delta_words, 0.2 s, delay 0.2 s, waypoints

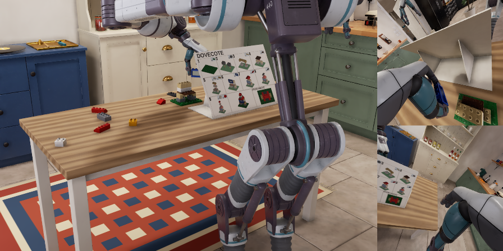R 651 243 1797, 0 100 0, -26 0 97, 119, tips 21 -14 152, 30 130 154, 6 130 155. L 47 457 1949, 0 100 0, -98 0 18, 36, tips 21 -19 153, 22 -96 155, 9 -54 82. Base. Camera 594, 0 35 94, 100 0 0

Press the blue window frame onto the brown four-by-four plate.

R down 1 tipaway 0 L left 30 up 10 near 40 ccw 26 tipright 1 close 15t503466493i504532493m500499497 B500500500
